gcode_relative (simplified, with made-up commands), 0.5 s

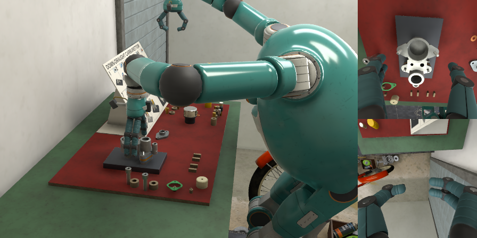R 540 -526 297, 1 0 -100, 100 1 1, 42, tips 0 -30 129, 12 29 130, -12 29 130. L 498 209 88, 1 1 -100, 0 -100 -1, 126, tips 0 75 145, 12 -73 147, -12 -72 147. Base. Camera 188 1229 610, 16 -91 -39, -98 -18 2

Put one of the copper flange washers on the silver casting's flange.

T1 G91 G1 X0.0 Y0.0 Z0.0 A0.0 B0.0 C0.0 S42.0
T2 G91 G1 X1.6 Y-5.1 Z39.3 A0.0 B-0.1 C3.9 S92.4
T2 M100 (thumb) 0.0 -13.5 0.5
T2 M100 (index) 0.0 17.6 1.0
T2 M100 (middle) 0.0 18.2 0.8
